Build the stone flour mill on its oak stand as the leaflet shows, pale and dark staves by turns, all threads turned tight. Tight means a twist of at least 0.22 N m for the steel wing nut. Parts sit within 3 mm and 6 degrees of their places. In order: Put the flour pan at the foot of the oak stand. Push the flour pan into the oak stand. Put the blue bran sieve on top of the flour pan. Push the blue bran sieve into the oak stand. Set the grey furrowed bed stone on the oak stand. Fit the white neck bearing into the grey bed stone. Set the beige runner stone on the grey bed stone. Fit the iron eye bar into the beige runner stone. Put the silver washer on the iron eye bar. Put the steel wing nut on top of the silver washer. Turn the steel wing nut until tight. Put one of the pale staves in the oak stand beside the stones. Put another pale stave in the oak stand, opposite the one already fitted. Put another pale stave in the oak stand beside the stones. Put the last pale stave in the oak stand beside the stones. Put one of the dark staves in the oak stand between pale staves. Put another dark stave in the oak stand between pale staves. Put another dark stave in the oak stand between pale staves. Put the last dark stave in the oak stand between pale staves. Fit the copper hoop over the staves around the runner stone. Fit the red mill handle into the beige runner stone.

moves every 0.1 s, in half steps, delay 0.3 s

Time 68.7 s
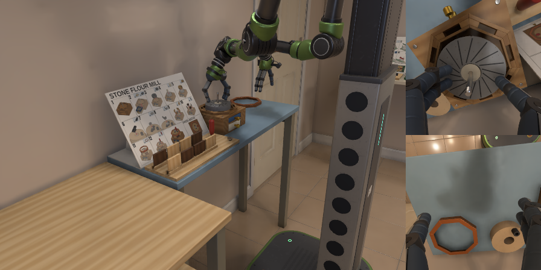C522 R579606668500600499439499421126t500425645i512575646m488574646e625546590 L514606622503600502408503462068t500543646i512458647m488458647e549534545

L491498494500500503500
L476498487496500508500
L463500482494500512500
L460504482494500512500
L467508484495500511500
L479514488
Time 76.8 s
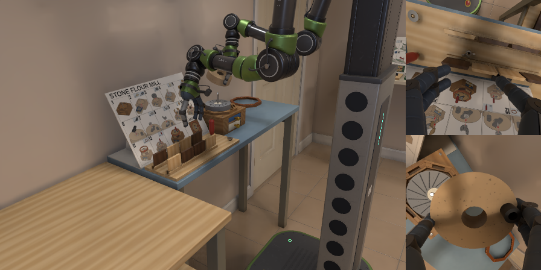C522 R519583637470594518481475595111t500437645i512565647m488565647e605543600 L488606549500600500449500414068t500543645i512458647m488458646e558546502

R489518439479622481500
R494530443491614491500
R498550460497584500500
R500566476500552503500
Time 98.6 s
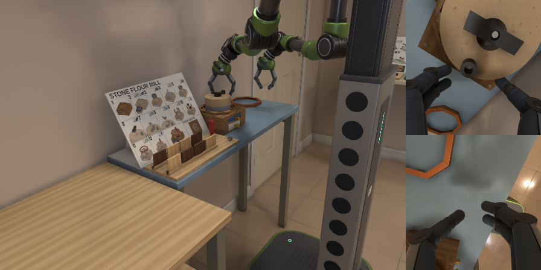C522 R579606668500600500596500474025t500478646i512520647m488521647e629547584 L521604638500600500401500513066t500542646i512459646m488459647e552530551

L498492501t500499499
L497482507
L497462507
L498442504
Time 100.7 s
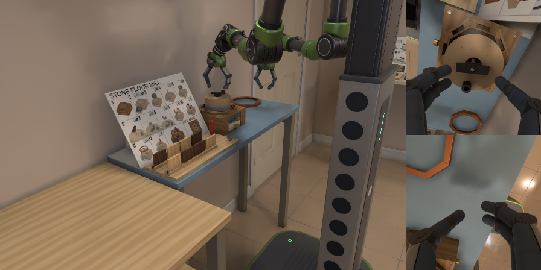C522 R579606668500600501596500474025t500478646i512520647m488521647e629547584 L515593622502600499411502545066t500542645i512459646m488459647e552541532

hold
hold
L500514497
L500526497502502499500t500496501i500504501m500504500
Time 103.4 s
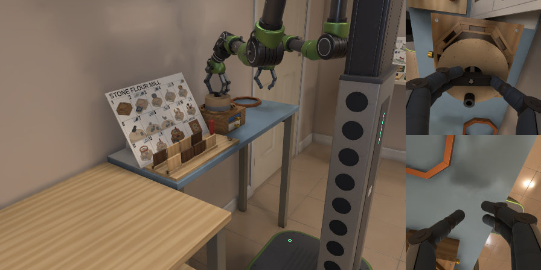C522 R579606668500600500596500474025t500478646i512520647m488521647e629546584 L515599622502600498420502560047t500534645i512477645m488463646e552541530

Lt500503500i500496500m500497500
Lt500503500i500495500m500496500
L502496499t500507500i500486501m500495500
Lt500508500i500487501m500498500
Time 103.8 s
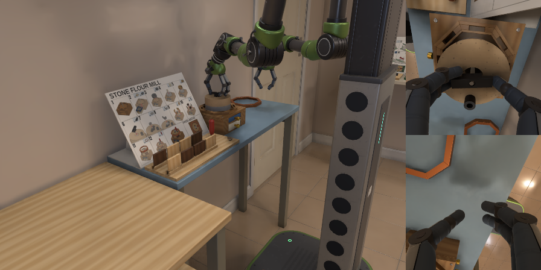C522 R579606668500600500596500474025t500478646i512520647m488521647e629547584 L515600622502600498420502560052t500536645i512474645m488461647e552541529

Lt500504501i500490501m500501500
L500498497t500500501
hold
Li500499500
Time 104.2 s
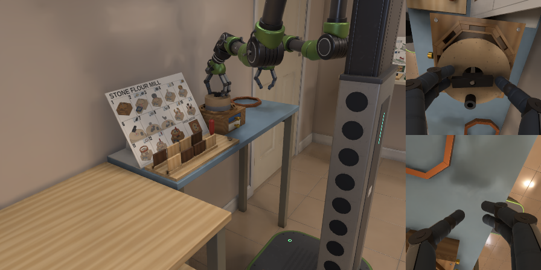C522 R579606668500600500596500473025t500478646i512520647m488521647e629547584 L515600622502600498420502560067t500544645i512461646m488458647e552541530

Li500499500
L502484499
L501458502500498500500
L508444519501482502500
L519452548501454502500
L531474574502430503500
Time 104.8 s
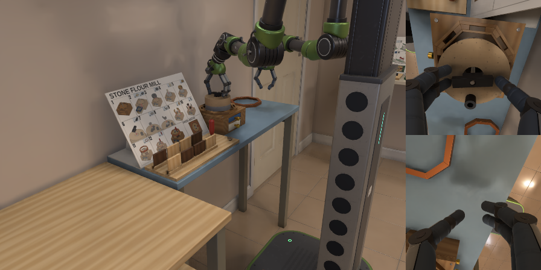C522 R579606668500600500596500474025t500478646i512520647m488521647e629547584 L515599622502600498420502560066t500542646i512460646m488459647e552541530

L535494588502418503500
L530514577502430503500
L519538548501454502500
L508556519
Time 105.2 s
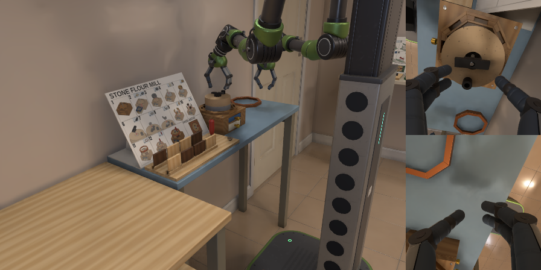C522 R579606668500600501596500474025t500478646i512520647m488521647e629547584 L518592630501600499408501538066t500542646i512459646m488459647e552536542

L503564500
L501552492
L504532488
L505514487
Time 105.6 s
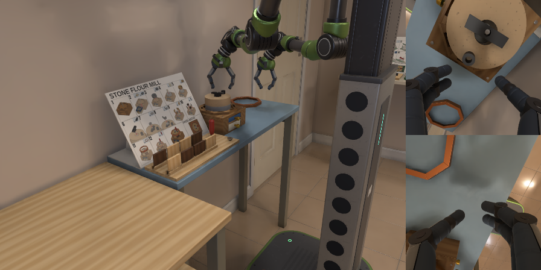C522 R579606669500600500596500474025t500478646i512520647m488521647e630547584 L521599639500600500401500513066t500542646i512459646m488459647e552530552

hold
L501500494501498502500
hold
L499496498
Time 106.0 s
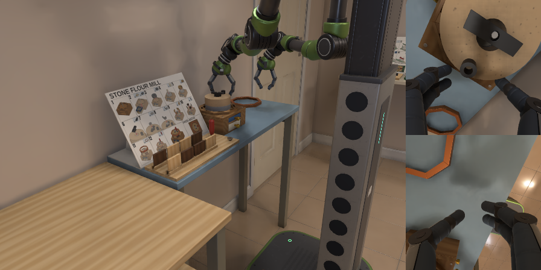C522 R579606668500600500596500474025t500478646i512520647m488521647e629547584 L521604637500600500401500513066t500542646i512459646m488459647e552531551

L498488504500500500500
L497472507t500499499
L497450507
L500438503
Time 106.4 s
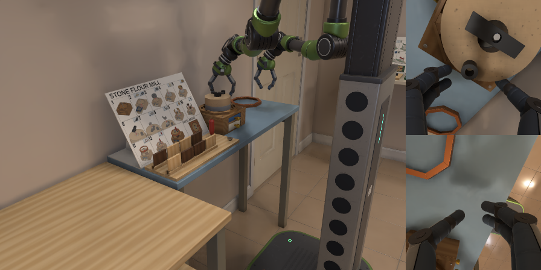C522 R579606668500600500596500473025t500478646i512520647m488521647e629547584 L521604637500600500401500512066t500543646i512459646m488459647e552531551

L502438499
L500452497
L500470497t500501501
hold
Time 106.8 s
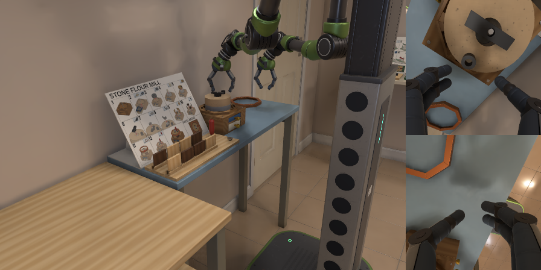C522 R579606668500600500596500474025t500478646i512520647m488521647e629547584 L521597639500600500401500512065t500542645i512459646m488459647e552531551

hold
hold
L491494470499518498500
L481490442499536498500
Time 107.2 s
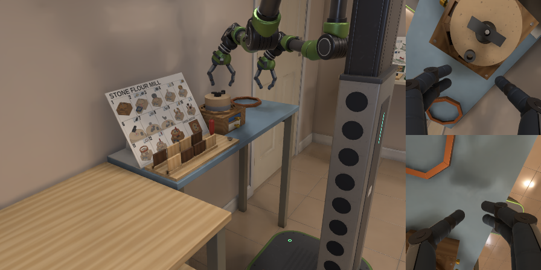C522 R579606668500600500596500474025t500478646i512520647m488521647e629547584 L521592639500600500401500512066t500543646i512459646m488459647e552531551

L469488414498556497500
L467490406499562498500
L472508422499550498500
L483528448499532498500
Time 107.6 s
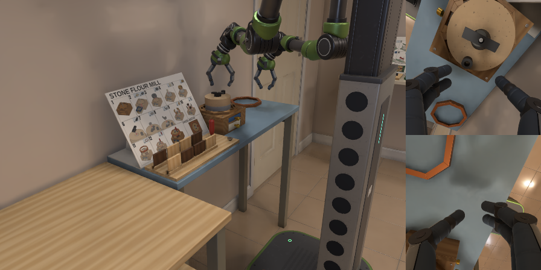C522 R579606669500600500596500474025t500478646i512520647m488521647e629547584 L519591632501600499404501528066t500543646i512459646m488459647e552536542

L493530476
hold
hold
hold
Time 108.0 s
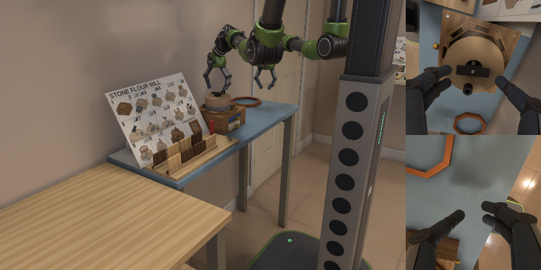C522 R579606668500600501596500474025t500478646i512520647m488521647e629547584 L515594622502600498413502549066t500543646i512459646m488459647e552541531

hold
hold
L500514497502502499500
L500526497502504499500t500496500i500504500m500504500
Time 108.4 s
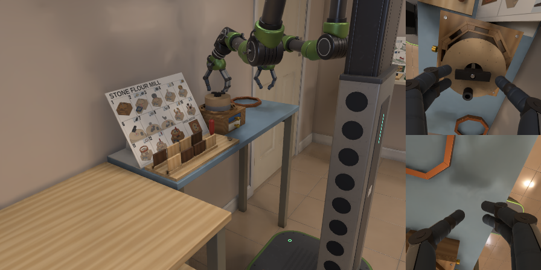C522 R579606668500600500596500474025t500478646i512520647m488521647e629547584 L515595622502600498413503549066t500543646i512459646m488459647e552541531

L500526497t500489500i500505500m500511500
L500516497501504502500i500505500m500506500
Lt500499500i500505500m500501500
Li500505500
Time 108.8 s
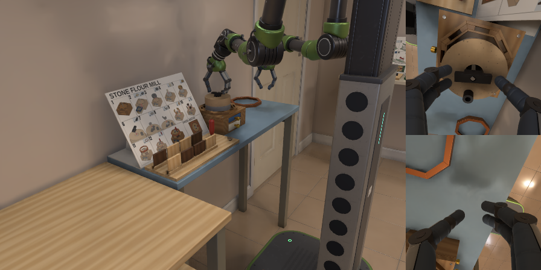C522 R579606668500600500596500474025t500478646i512520647m488521647e629547584 L515598622502600498414503551059t500538646i512462646m488463647e552541531

L500500497500500500500i500505500
Lt500492498m500504499
Lt500486497i500507499m500510499
Lt500481496i500510498m500514498
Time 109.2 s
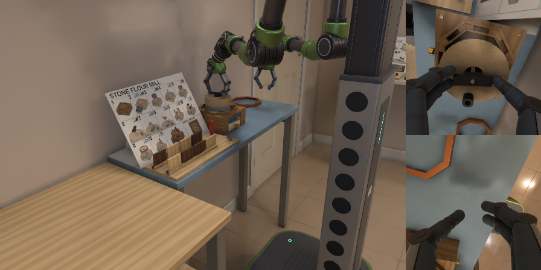C522 R579606668500600500596500474025t500478646i512520647m488521647e629547584 L515599622502600499414502551056t500538646i512467647m488463647e552541530

Lt500484497
Lt500483497i500507499m500518497
Lt500484497i500504499
Lm500519496
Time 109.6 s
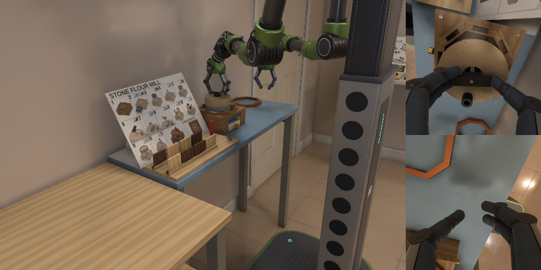C522 R578606668500600500596500474025t500478646i512520647m488521647e629547584 L514599622502600499414502551047t500533645i512476645m488462647e552541530

L505496497m500520496
L505496497500502500500
L503502498500512500500
L503506498500522500500
L503508498500522500500
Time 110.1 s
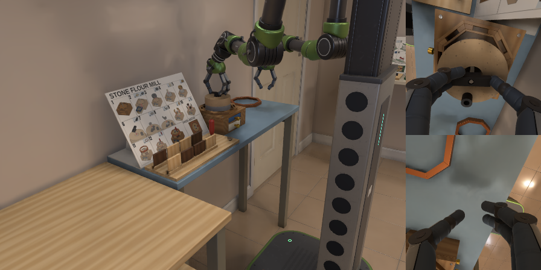C522 R579606668500600500596500474025t500478646i512520647m488521647e629547584 L514599622502600499414502551045t500533645i512479644m488462647e552541530

Lt500488497m500515497
Lt500496499m500505499
L503508498t500501500i500499500m500499500
L503506498t500502500i500497500m500498500
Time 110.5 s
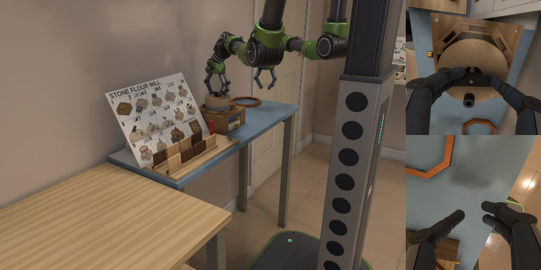C522 R579606668500600500596500474025t500478646i512520647m488521647e629546584 L514599622501600499420502560045t500533645i512480644m488462647e552541529

L503502498t500503500i500496500m500496500
Lt500503500i500495500m500495500
Lt500507501i500482502m500494501
Lt500507500i500481502m500498500
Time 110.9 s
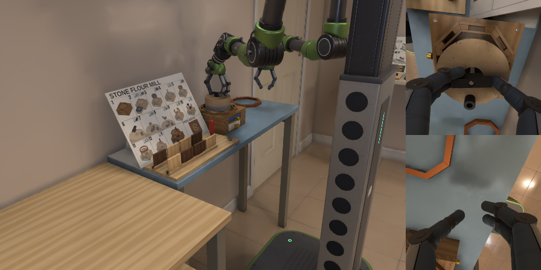C522 R579606668500600500596500474025t500478646i512520647m488521647e629547584 L515600622501600498420502560050t500536645i512478644m488460646e552541529

Lt500503500i500487502m500502500
hold
hold
L500470500500498500500
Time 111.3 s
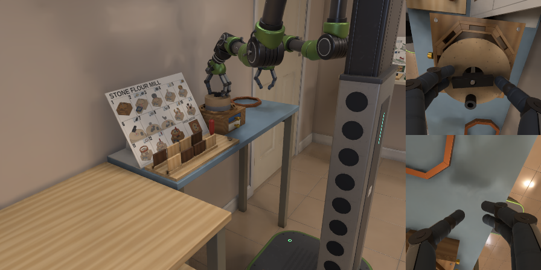C522 R579606668500600500596500474025t500478646i512520647m488521647e629547584 L515600622501600498420502560068t500543645i512460646m488456647e552541529

L503446505500492500500m500501500
L513442532501468502500
L526460560501442502500
L532484583502422503500
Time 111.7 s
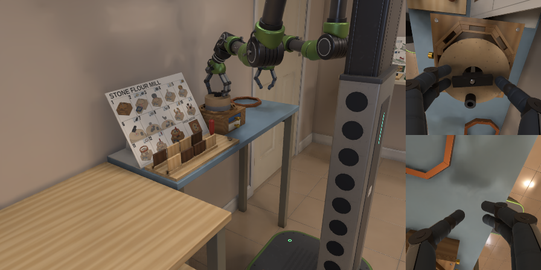C522 R579606668500600500596500474025t500478646i512520647m488521647e629547584 L515597623501600498420502559067t500542645i512459647m488458647e552541530

L534502586502420503500
L525528563502440503500
L514550534501466502500
L506562508
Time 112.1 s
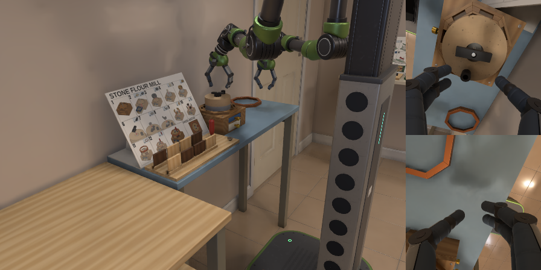C522 R579606668500600501596500474025t500478646i512520647m488521647e629547584 L519593634501600500404501527067t500542645i512459647m488458647e552535544

L502560496
L502542489
L502524486
hold
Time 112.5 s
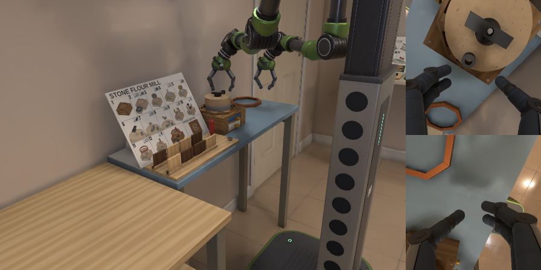C522 R579606668500600500596500474025t500478646i512520647m488521647e630547583 L521601639500600500401500512067t500542645i512459647m488458647e552530552

L503502493
L502498496
hold
L498490501
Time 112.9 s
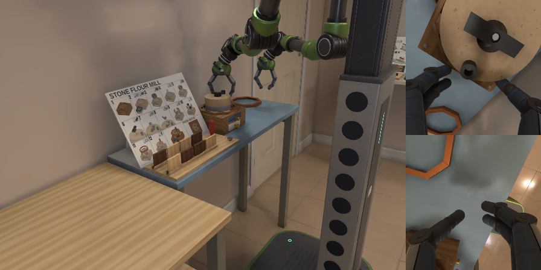C522 R579606668500600500596500474025t500478646i512520647m488521647e629547584 L521604637500600500401500513067t500542645i512459647m488458647e552530552

L497482507
L499460508
L499444506
L500436500
L500442497
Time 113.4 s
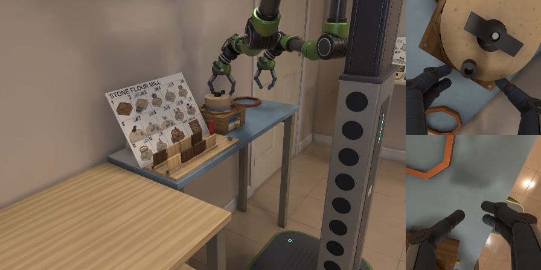C522 R579606668500600500596500474025t500478646i512520647m488521647e629547584 L521603638500600500401500513067t500542645i512459647m488458647e552530552

L499460496
R500498497
hold
hold
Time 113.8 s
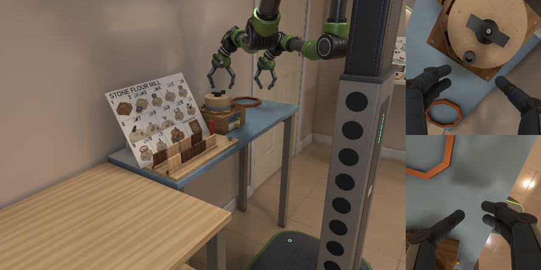C522 R579606668500600500596500474025t500478646i512520647m488521647e629547584 L521594639500600500401500513067t500542645i512459647m488458647e552531551

hold
L492494471500516500500
L481492442499534498500
L470488413499552498500
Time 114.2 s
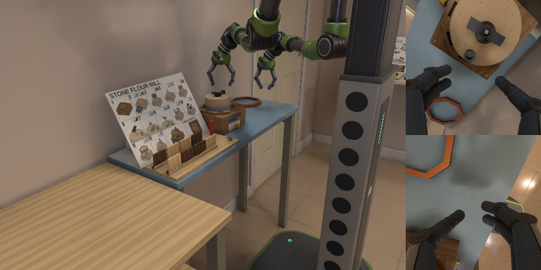C522 R579606668500600500596500474025t500478646i512520647m488521647e629547584 L521592639500600500401500513067t500542645i512459647m488458647e552531551

L466490404499560496500
L472508422500548497500
L481528450499532498500
L494530477
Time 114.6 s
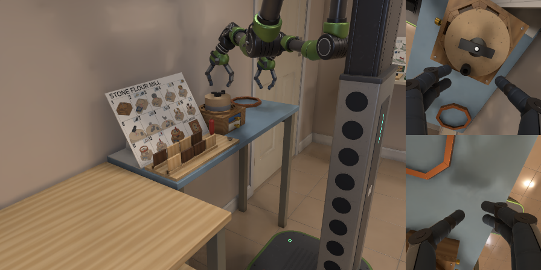C522 R579606668500600500596500474025t500478646i512520647m488521647e629547584 L517591628501600499406502535067t500542645i512459647m488458647e552538538

hold
hold
hold
hold
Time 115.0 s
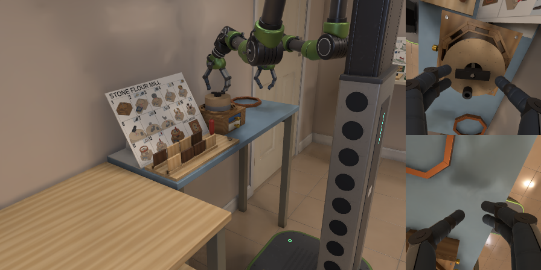C522 R579606668500600500596500473025t500478646i512520647m488521647e629547584 L515595622502600498412502548067t500542645i512459647m488458647e552541531

hold
L499514496502502499500
L500526497500504500500t500496500i500504500m500504500
L500526497t500493500i500506500m500507500
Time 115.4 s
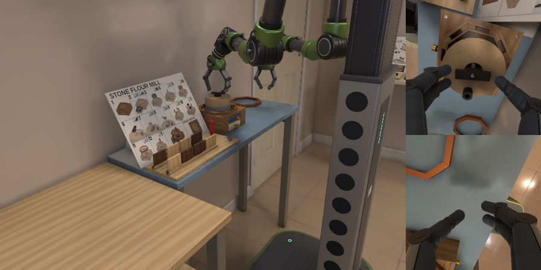C522 R579606668500600500596500474025t500478646i512520647m488521647e629547584 L515595622502600498412502548067t500542645i512459647m488458647e552541531

Lt500495500i500504500m500504500
L500504497i500503500m500503500
Lt500501500i500505500m500501500
Li500505500
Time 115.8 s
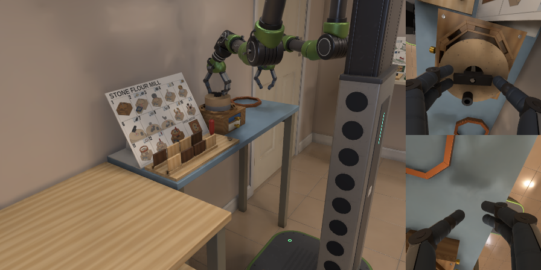C522 R579606668500600500596500474025t500478646i512520647m488521647e629547584 L515599622502600498413503549058t500537645i512463647m488462647e552541531

Lt500499500i500501500
Lt500491499i500504499m500506499
Lt500485497i500508498m500511498
Lt500483497i500511498m500514498
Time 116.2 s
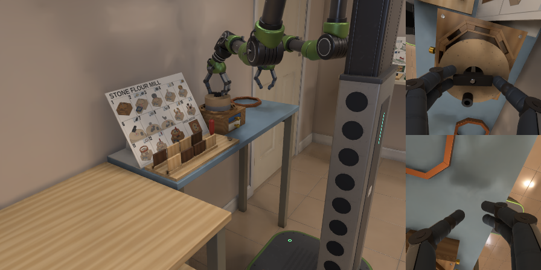C522 R579606668500600500596500474025t500478646i512520647m488521647e629547584 L515599622502600498413503549057t500538645i512467647m488463647e552541531

Lt500485497
Lt500483497i500507499m500518497
Lt500484497
hold
